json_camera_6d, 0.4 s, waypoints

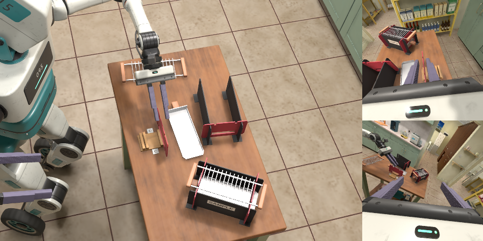R -363 142 1361, 88 -1 48, 39 60 -70, 128. L -66 -14 1789, 17 98 10, -97 19 -18, 25. Camera 2529, 6 -51 -86
{"right": {"position": [-0.363, 0.142, 1.361], "rotation": [0.282, -0.798, -0.532, 0.387, 0.602, -0.698], "gripper": 0.128}, "left": {"position": [-0.066, -0.014, 1.789], "rotation": [0.197, 0.063, -0.978, -0.965, 0.187, -0.182], "gripper": 0.025}}

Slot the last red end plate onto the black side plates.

{"right": {"position": [-0.363, 0.142, 1.361], "rotation": [0.283, -0.798, -0.532, 0.385, 0.603, -0.699], "gripper": 0.128}, "left": {"position": [-0.063, 0.036, 1.824], "rotation": [0.197, 0.064, -0.978, -0.965, 0.187, -0.182], "gripper": 0.025}}
